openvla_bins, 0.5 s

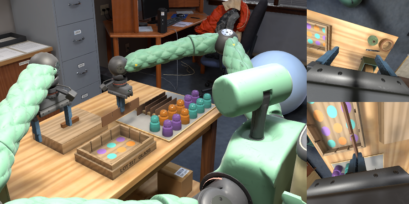R -147 31 1619, 2 90 44, -79 -25 55, 3. L -312 87 1114, 2 90 43, -58 36 -73, 110. Base. Camera 883, -2 -90 -43

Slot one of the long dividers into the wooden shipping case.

100 172 59 128 128 128 0 128 128 127 128 128 128 255 128 128 128
